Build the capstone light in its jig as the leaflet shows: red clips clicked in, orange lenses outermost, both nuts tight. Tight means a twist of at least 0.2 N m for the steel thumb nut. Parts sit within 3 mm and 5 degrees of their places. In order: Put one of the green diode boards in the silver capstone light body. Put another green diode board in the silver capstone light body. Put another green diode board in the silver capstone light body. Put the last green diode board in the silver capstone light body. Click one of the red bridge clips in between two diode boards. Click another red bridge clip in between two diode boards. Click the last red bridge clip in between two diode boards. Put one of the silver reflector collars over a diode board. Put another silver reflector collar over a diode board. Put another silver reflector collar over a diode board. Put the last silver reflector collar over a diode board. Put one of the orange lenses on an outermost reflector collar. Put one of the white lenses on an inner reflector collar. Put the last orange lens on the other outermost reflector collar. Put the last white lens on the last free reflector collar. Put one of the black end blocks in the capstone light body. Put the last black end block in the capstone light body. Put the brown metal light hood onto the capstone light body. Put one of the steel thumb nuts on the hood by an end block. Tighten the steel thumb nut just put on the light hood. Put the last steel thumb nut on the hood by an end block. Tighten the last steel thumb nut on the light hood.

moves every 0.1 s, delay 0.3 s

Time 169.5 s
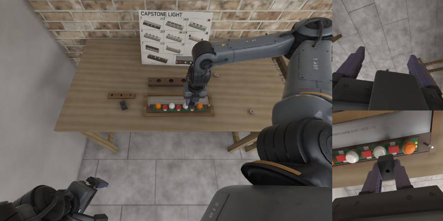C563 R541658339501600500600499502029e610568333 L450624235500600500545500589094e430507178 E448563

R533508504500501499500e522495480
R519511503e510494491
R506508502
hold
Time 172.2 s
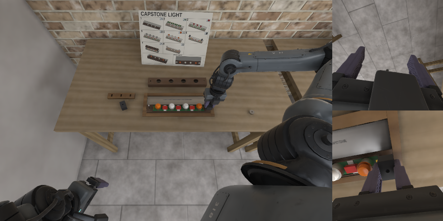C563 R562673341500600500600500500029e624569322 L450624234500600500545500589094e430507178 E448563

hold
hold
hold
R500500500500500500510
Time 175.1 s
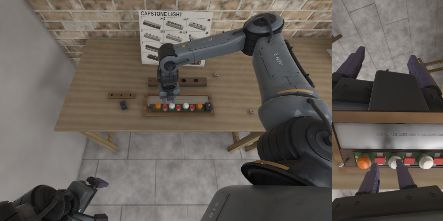C563 R501664343501600500598499522037e568569345 L450624235500600500545500589094e430507178 E448563

R447500502501495500500e448499490
R448501502500495500500
R448501501500496500500
R448501501500496501500
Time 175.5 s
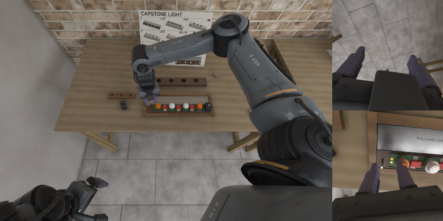C563 R477665344501600500596499529037e544569343 L450624235500600500545500589094e430507178 E448563

R450501501500495501500
R455501501501495500500
R466500501501497500500
R478500501500498501500
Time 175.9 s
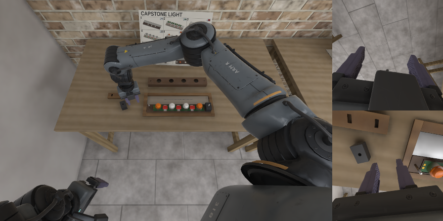C563 R454665344501600499593500536037e521571333 L450624235500600500545500589094e430507178 E448563

R490501502
hold
hold
hold
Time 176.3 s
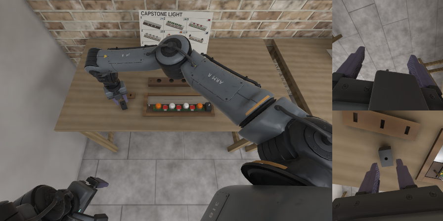C563 R443666344500600500592500539037e510572324 L450624235500600500545500589094e430507178 E448563

R499508501501501500503
R499517501
R499521500500501500500
R500519501500501500500
R500515501
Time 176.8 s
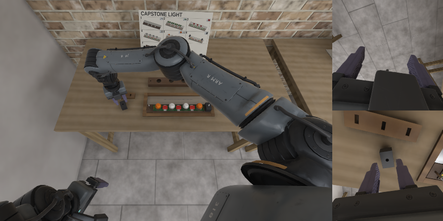C563 R443668345500600500592500539037e509575323 L450624235500600500545500589094e430507178 E448563

R500513501
R500507500
hold
R500500501
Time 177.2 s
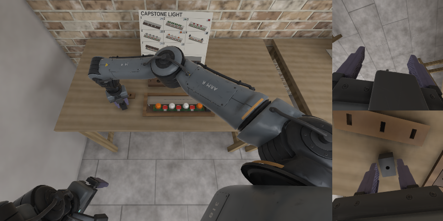C563 R443676345500600500593500538040e507579321 L450624235500600500545500589094e430507178 E448563

hold
R500500499500500500460
hold
hold
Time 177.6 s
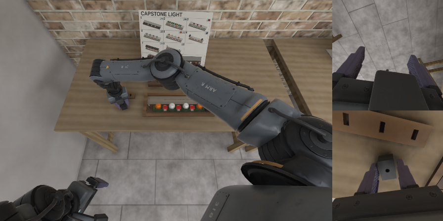C563 R443677345500600500593500538040e507580321 L450624235500600500545500589094e430507178 E448563

hold
hold
hold
hold
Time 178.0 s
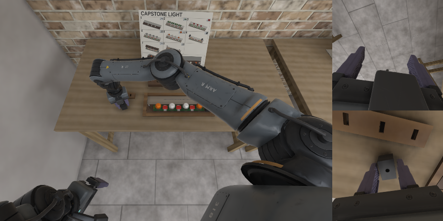C563 R443677345500600501593500538037e507579321 L450624235500600500545500589094e430507178 E448563

hold
R499488500
R500475500500501500500
R505463501500505500500
R512460500500510500500e520469520
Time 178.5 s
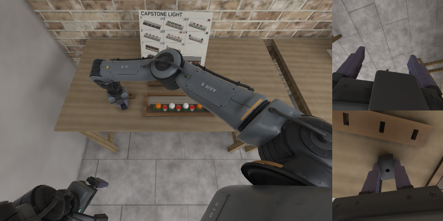C563 R443677345500600500593500538029e507578321 L450624235500600500545500589094e430507178 E448563

R527470498500512500500e533468526
R543485495499512499500e544478530
R551496494499511499500e549490528
R550499494499510500500e549494523
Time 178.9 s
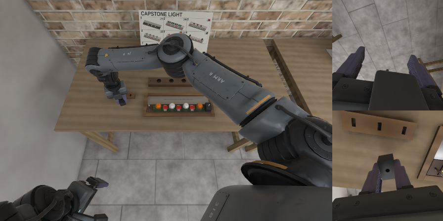C563 R447661345499600501596500528029e517566330 L450624235500600500545500589094e430507178 E448563

R549502495499510500500
R544503496500509500500
R530509496500508499500
R515512498499506499500
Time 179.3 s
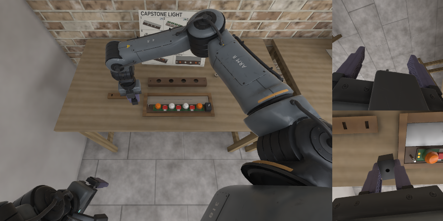C563 R468659342500600501599500511029e539563341 L450624235500600500545500589094e430507178 E448563

R505508499500504500500
hold
R501500500500500500500
hold
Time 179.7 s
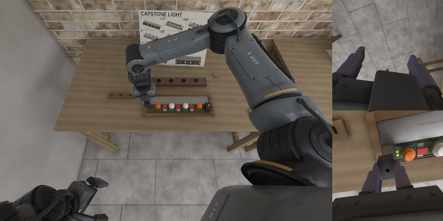C563 R480662341500600500600500500029e547565343 L450624235500600500545500589094e430507178 E448563

hold
R500502501
R501504501
R501504500
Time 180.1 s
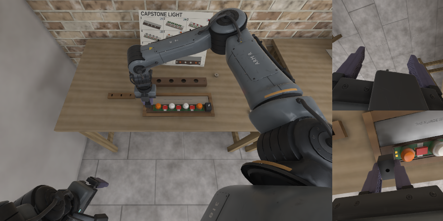C563 R480663341500600501600500500029e547565343 L450624235500600500545500589094e430507178 E448563

R500504500
R500504500
R500504500
hold
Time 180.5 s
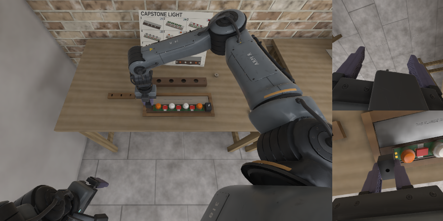C563 R480664341500600501600500500029e547566343 L450624235500600500545500589094e430507178 E448563

hold
hold
R499504500
R499508500
R500512499
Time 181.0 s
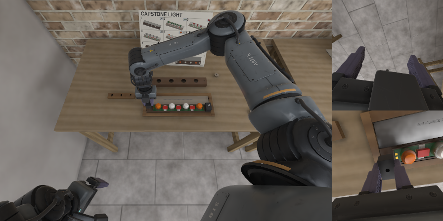C563 R480666341500600501600500500029e547567343 L450624235500600500545500589094e430507178 E448563

R500513500
R500513500
R500512500
R500509500
